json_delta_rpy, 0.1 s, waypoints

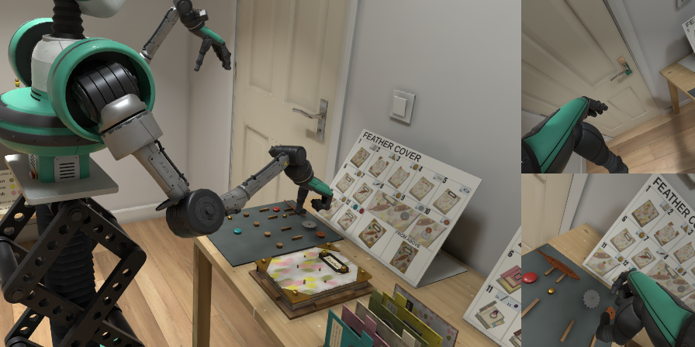R 572 -245 57, -1 1 -100, 100 -9 -1, 20, tips 17 22 106, 17 71 107, 6 44 74, -10 40 66, -21 39 59. L 537 259 383, 0 0 -100, -100 0 0, 96, tips 15 12 123, 21 -106 124, 4 -106 125, -13 -107 122, -28 -104 102. Base. Camera -260 -1100 651, 56 74 -38, 81 -58 7

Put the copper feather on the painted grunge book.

{"right": {"position": {"x": 36.0, "y": 84.9, "z": 0.0}, "rotation": {"roll": -0.3, "pitch": 0.0, "yaw": -1.2}, "thumb": {"thumb_x": 0.2, "thumb_y": 0.0, "thumb_z": 0.3}, "index": {"index_x": -0.4, "index_y": 0.2, "index_z": 0.9}, "middle": {"middle_x": 0.0, "middle_y": -0.6, "middle_z": -1.5}, "ring": {"ring_x": -0.2, "ring_y": 0.4, "ring_z": -1.1}, "little": {"little_x": 0.3, "little_y": 0.0, "little_z": 0.0}}, "left": {"position": {"x": -0.2, "y": 0.0, "z": -0.6}, "rotation": {"roll": -0.1, "pitch": -0.1, "yaw": 0.0}}, "base": {"forward": 0.0, "left": -0.4, "turn_left": 0.1}}
